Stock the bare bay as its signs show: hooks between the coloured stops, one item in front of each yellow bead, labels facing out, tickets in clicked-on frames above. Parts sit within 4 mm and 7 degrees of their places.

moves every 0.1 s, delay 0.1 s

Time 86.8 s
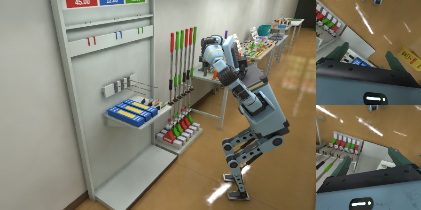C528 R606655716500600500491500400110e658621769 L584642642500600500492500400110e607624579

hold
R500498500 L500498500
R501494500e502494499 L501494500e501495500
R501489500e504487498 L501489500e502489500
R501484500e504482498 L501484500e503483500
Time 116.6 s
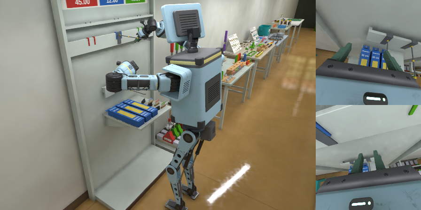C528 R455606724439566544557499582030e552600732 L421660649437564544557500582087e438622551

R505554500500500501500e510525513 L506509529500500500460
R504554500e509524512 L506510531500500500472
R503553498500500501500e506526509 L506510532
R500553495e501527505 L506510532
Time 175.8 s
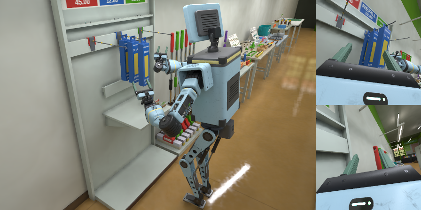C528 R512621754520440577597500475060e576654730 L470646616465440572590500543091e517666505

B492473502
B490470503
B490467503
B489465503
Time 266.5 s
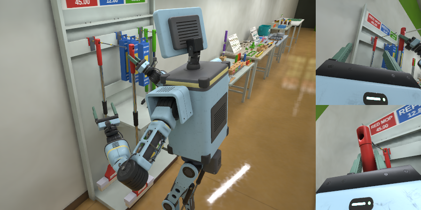C528 R454597602422440520526499597034e539666644 L425646524463440571589500546091e476666415

R494496504
R490495506498500502500
R487495507
R487497508
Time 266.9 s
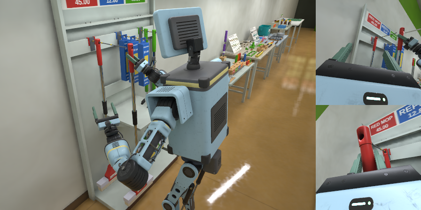C528 R452596603423440520526500597034e539665644 L425646524463440571589500546091e476666415

R487498508
R487499509
R487499509
R486501510e500493504
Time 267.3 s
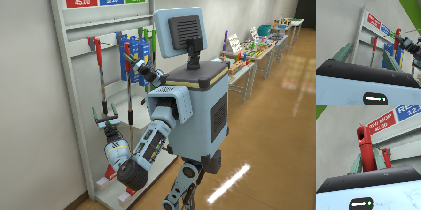C528 R446596607424439521526502597034e537665643 L425646524463440571589500546091e476666415

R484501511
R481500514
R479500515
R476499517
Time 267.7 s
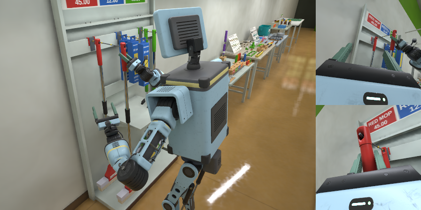C528 R439597612423439520526500597034e536663644 L425646524463440571589500546091e476666415

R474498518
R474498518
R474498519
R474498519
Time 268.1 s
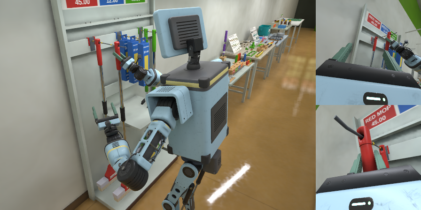C528 R427597620423439521525501597034e532661641 L425646524463440571589500546091e476666415

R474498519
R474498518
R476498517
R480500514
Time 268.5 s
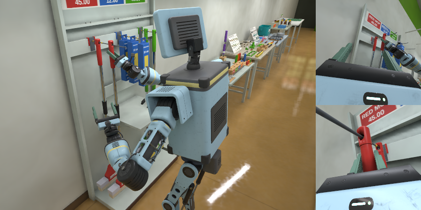C528 R416597628423439520525500597034e527658638 L425646524463440571589500546091e476666415

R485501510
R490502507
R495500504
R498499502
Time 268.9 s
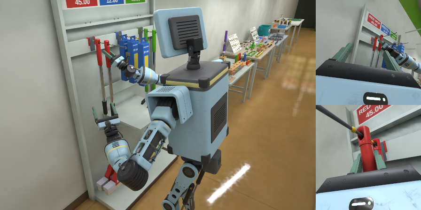C528 R409598633423439520525500597034e523656636 L425646524463440571589500546091e476666415

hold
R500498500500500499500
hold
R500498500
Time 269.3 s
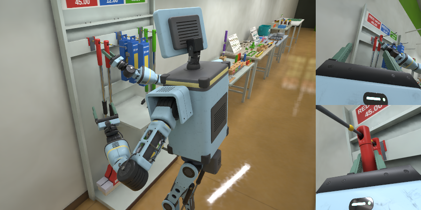C528 R408599633423439521525501597034e523656635 L425646524463440571589500546091e476666415

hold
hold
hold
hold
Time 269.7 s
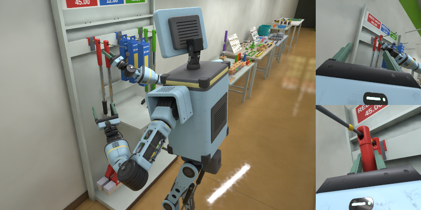C528 R408599633422440520525500597034e523655636 L425646524463440571589500546091e476666415

hold
R501500500500500501526
hold
hold
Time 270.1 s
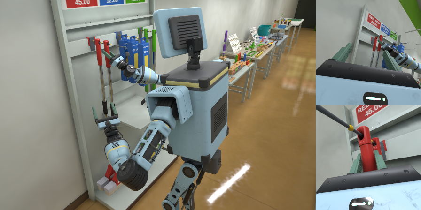C528 R408598633423439520526500597042e523655636 L425646524463440571589500546091e476666415

hold
R500501500
R504501498
R510503497
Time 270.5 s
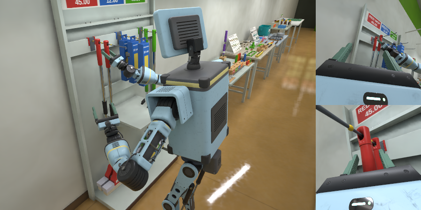C528 R408599633423440520525500597060e523656636 L425646524463440571589500546091e476666415

R519506495e514509511
R526508493
R530510489500501500500
R533510485
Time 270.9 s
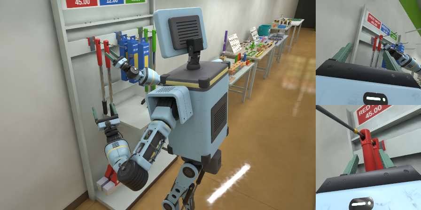C528 R416601631423440521526500597060e529660639 L425646524463440571589500546091e476666415

R534512479500502500500
R534513475500504500500
R534513472501505500500
R534513471501504500500
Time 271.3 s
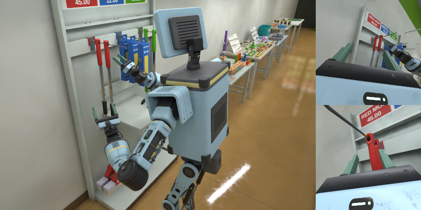C528 R431607623423440524529500596060e537668642 L425646524463440571589500546091e476666415

R533513472500504501500
R530512474500504501500e508515493
R522509479500503500500
R514504488500502500500
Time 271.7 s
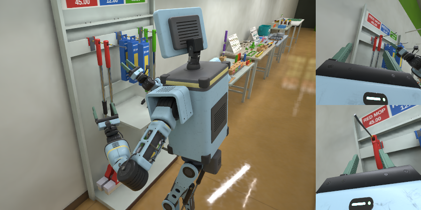C528 R445613611425440528535500594060e543675639 L425646524463440571589500546091e476666415

R507502494
hold
hold
hold
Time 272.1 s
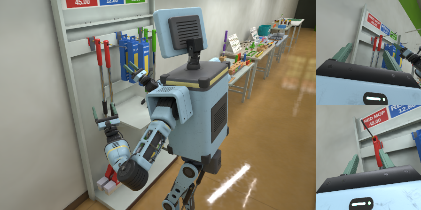C528 R449614608425440529537500593060e543677638 L425646524463440571589500546091e476666415

hold
hold
R499500500
hold
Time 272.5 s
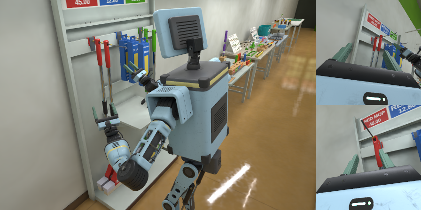C528 R449614608425440529536500593060e543677638 L425646524463440571589500546091e476666415

hold
hold
hold
B500499500
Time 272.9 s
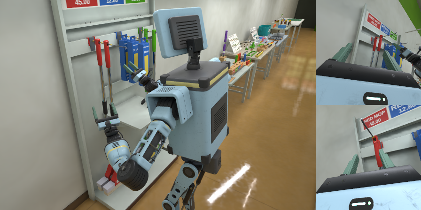C528 R449614608425440529536500593060e543677638 L425646524463440571589500546091e476666415

B500497500
B500495500
B500493500
B499491500
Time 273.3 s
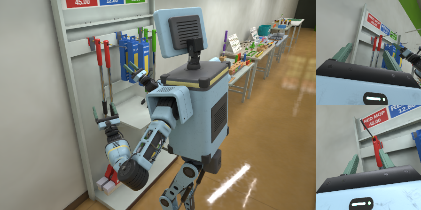C528 R449614609425440529536500593060e544677639 L425646525463440571589500546091e476666416

B499489500
B500488500
B500487500
B499485500
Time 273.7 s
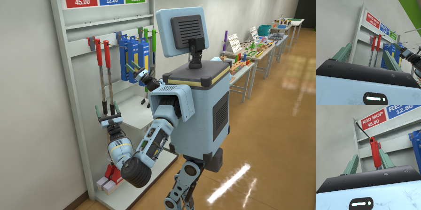C528 R452614612425440529537500593060e547677643 L428646529463440571589500546091e479666420

B499483500
B499482500
B499480500
B499478500
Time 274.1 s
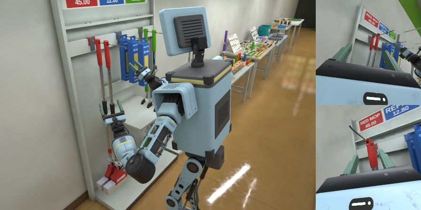C528 R456614618425440529537500593060e551677649 L433646534463440571589500546091e483666426

B500477500
B499476500
B499475500
B499473501
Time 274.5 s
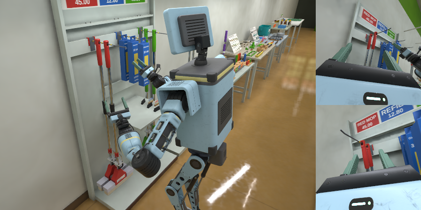C528 R462614626425440529537500593060e556677657 L438646543463440571589500546091e489666434

B499471501
B499471500
B499470500
B499468500
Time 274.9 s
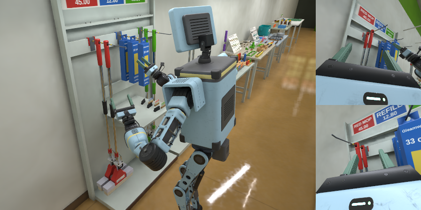C528 R469614636425440529536500593060e563677667 L445646553463440571589500546091e496666444

B498467500
B498466500
B499465500
B499465500
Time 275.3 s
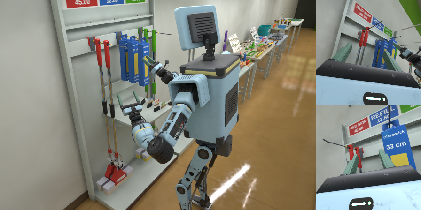C528 R477614648425440529536500593060e572677679 L454646564463440571589500546091e505666456

B499464500
B498463500
B498462500
B499461500
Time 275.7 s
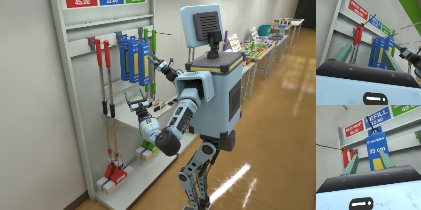C528 R486614661425440529536500593060e581677692 L462646577463440571589500546091e514666469

B499461500
B498460501
B498460501
B498460500
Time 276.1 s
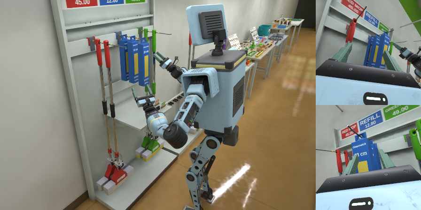C528 R496614675425440529536500593060e591677706 L472646591463440571589500546091e524666483

B499459500
B499459500
B498460500
B498459500
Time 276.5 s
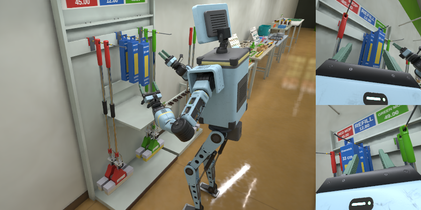C528 R506614690425440529536500593060e601677720 L483646606463440571589500546091e534666497

B498459500
B499459500
B499460500
B499460500
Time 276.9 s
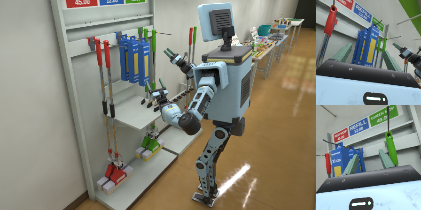C528 R517614704425440529536500593060e611677735 L493646620463440571589500546091e544666512

B498460500
B498461501
B498461501
B499462500
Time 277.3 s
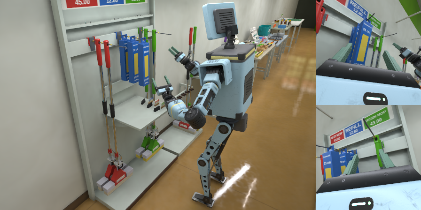C528 R527614718425440529536500593060e621677749 L503646635463440571589500546091e554666526

B499462500
B499463500
B498464500
B498465500
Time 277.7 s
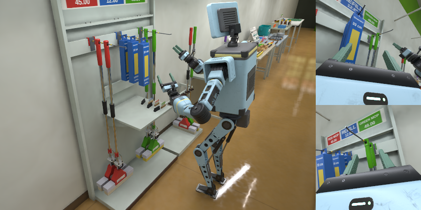C528 R536614732425440529536500593060e630677763 L513646648463440571589500546091e564666540

B498465500
B499466500
B499467500
B499469500
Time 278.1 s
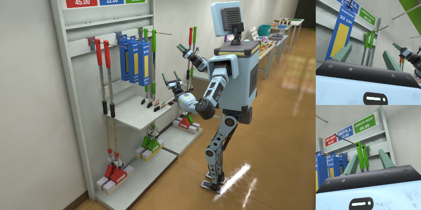C528 R545614744425440529536500593060e639677775 L522646661463440571589500546091e573666552

B499470500
B499471500
B499472500
B499473500
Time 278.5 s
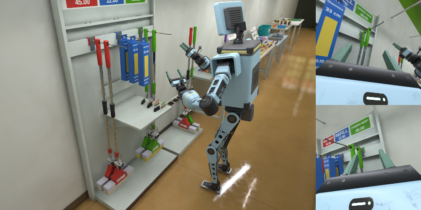C528 R552614754425440529536500593060e647677786 L528646670463440571589500546091e580666563

B499475501
B499476501
B499477500
B499479500
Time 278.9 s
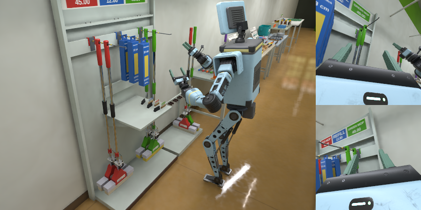C528 R559614765425440529536500593060e653677796 L536646681463440571589500546091e587666572

B499481500
B499482500
B499484500
B500485500
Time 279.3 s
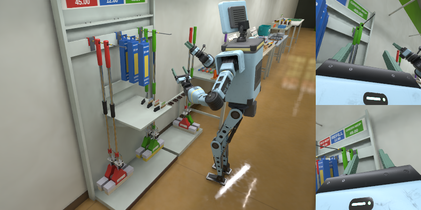C528 R564614772425440529536500593060e658677803 L541646688463440571589500546091e592666579

B500487500
B500488500
B499490500
B499492500
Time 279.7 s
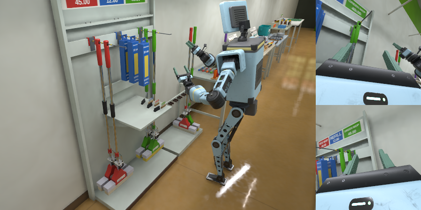C528 R567614777425440529536500593060e662677808 L544646693463440571589500546091e596666584

B500494500
B500496500
B500497500
hold
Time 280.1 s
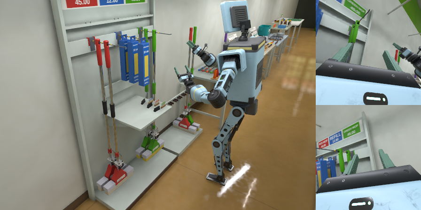C528 R569614779425440529536500593060e663677810 L546646695463440571589500546091e597666587

hold
hold
hold
R501501506500502498500
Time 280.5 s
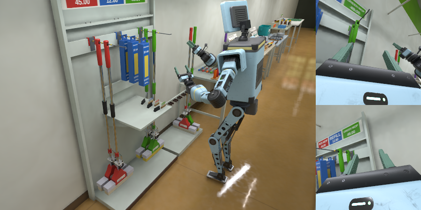C528 R569614779425440529536500593060e664677810 L546646695463440571589500546091e597666587

R502503515500503495500
R504504526499506490500
R506506535499508487500
R506507539500510485500
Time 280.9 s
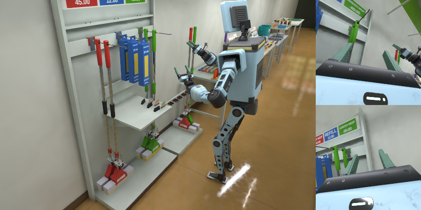C528 R570615785422446533541497591060e666676813 L546646695463440571589500546091e597666587

R506508541500510485500
R507507541499511486500
R506506539499512487500
R504504535499513491500
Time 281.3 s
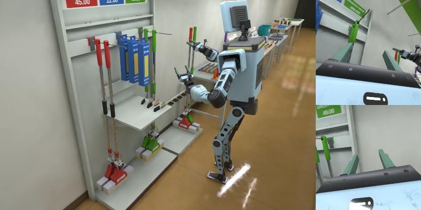C528 R573618803418464545552487584060e673670822 L546646695463440571589500546091e597666587

R502501531499515497500
R500500527500517501500
R499499525501519503500
R500498525501519504500
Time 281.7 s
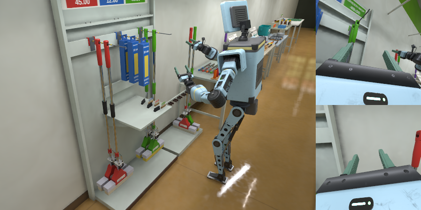C528 R574619817428470563569484571060e671668822 L546646695463440571589500546091e597666587

R500498524500518504500
R501498524500518504500
R501499524501519503500e482494492
R501499524501519503500
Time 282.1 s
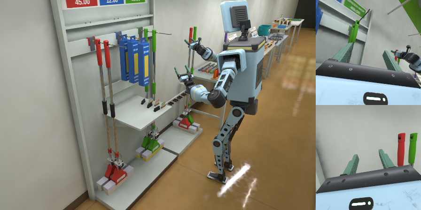C528 R574618828450466580586488549060e663668818 L546646695463440571589500546091e597666587

R501498523500518504500
R502499525501518504500
R504499527502518503500
R508501532505517503500
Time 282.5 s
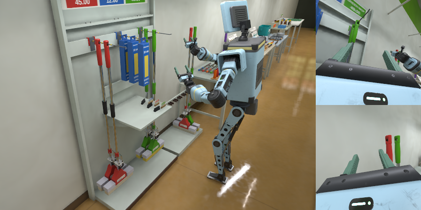C528 R574618838476463590597492523060e655665814 L546646695463440571589500546091e597666587

R511502537508516503500
R514504541509515502500
R516503542510515502500
R515503541510514501500
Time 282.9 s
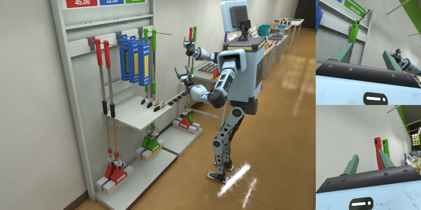C528 R578618854500453588600495497060e653661814 L546646695463440571589500546091e597666587

R514504538509513501500
R510503529507510501500
R506502518504507501500
R503501509
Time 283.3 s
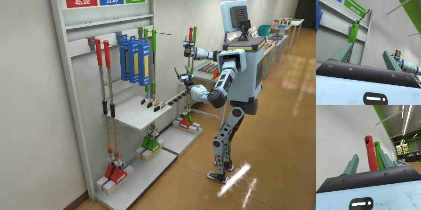C528 R584620870518441579597499478060e651657815 L546646695463440571589500546091e597666587

R501501502500501500500
hold
R500500500
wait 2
R502498507500500500492
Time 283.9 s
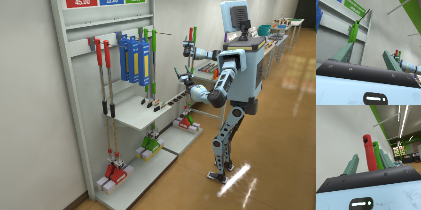C528 R585620872520440577597500474060e649656814 L546646695463440571589500546091e597666587

R504496515
R506493522
R508494526
R508496527
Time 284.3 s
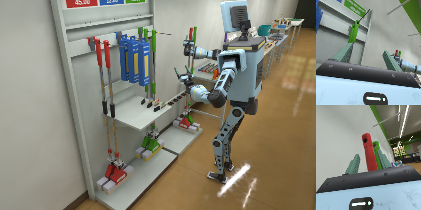C528 R586618878520440577597500474052e650654815 L546646695463440571589500546091e597666587

R507498525
R505500519500499500500
R504500513500499500460
R502500507500500500460
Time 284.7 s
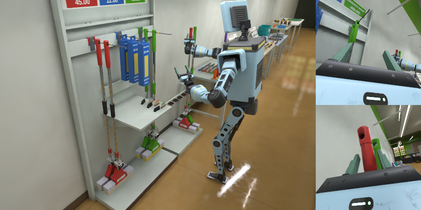C528 R589617888520440577597500475052e650650817 L546646695463440571589500546091e597666587

R500500503500500500460
R499500500500500500490
R499500500500500500490
R500500500500500500490
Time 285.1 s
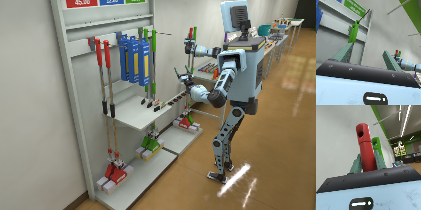C528 R590617890520440577597500475034e650649817 L546646695463440571589500546091e597666587

hold
hold
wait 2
R500498500
R500495500
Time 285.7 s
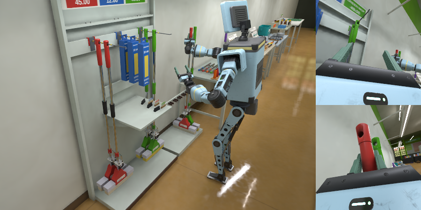C528 R590617890520440577597500475034e650650817 L546646695463440571589500546091e597666587

R501492499
R503488497
R507487495
R511485493
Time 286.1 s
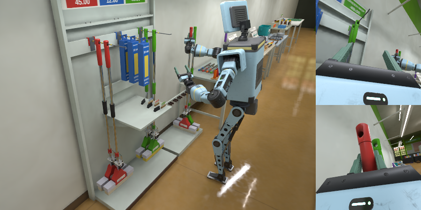C528 R590615890520440577597500475034e651650818 L546646696463440571589500546091e597666587

R514484490
R518483487501499500500e526505516
R521484485501497500500e530506517
R526483482501495501500e535507517
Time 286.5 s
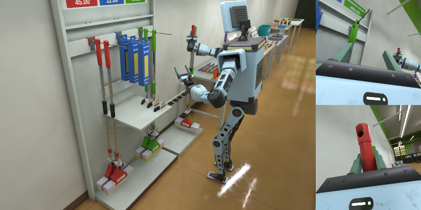C528 R596609886519440578597499476034e660652824 L546646696463440571589500546091e597666587

R529483479501494501500e539507516
R530484475501492501500e540506514
R528484473501490501500e539503512
R524484470501488501500e536501509
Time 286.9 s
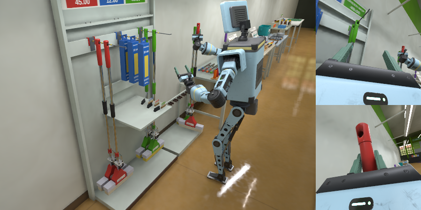C528 R608603877511441580599499486034e676655831 L546646696463440571589500546091e597666587

R518487467501487501500e529500506
R510489463501487502500e520500504
R503490461501487502500
R496492457501486502500
